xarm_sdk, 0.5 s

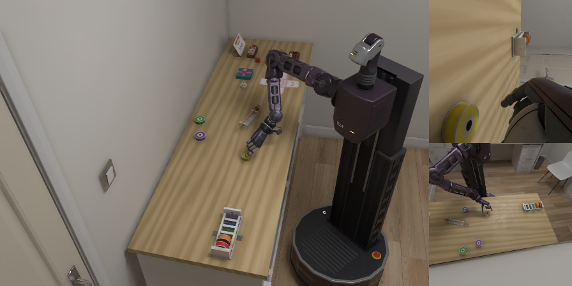R 341 -366 881, 50 -50 -70, 73 68 3, 50, tips 13 -3 105, 12 82 106, 5 37 62, -9 34 55, -18 33 50. Base. Camera 1276 811 2271, -40 -63 -67, -81 58 -7
arm.set_servo_cartesian([341.5, -365.6, 880.6, 177.4, 45.4, 131.3])
arm.set_gripper_position(523)
arm.move_thumb(12.5, -3.0, 104.8)
arm.move_index(12.4, 81.7, 105.7)
arm.move_middle(5.5, 36.8, 61.9)
arm.move_ring(-8.5, 34.0, 55.4)
arm.move_little(-17.7, 33.2, 50.0)
base.move(0.0, 0.0, 0.0)

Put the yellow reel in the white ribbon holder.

arm.set_servo_cartesian([340.0, -367.7, 873.1, 179.8, 47.3, 135.1])
arm.set_gripper_position(522)
arm.move_thumb(12.4, -2.9, 104.8)
arm.move_index(12.5, 82.1, 105.5)
arm.move_middle(5.5, 37.1, 62.0)
arm.move_ring(-8.6, 34.0, 55.9)
arm.move_little(-18.2, 33.2, 49.4)
base.move(0.2, 0.1, 0.0)
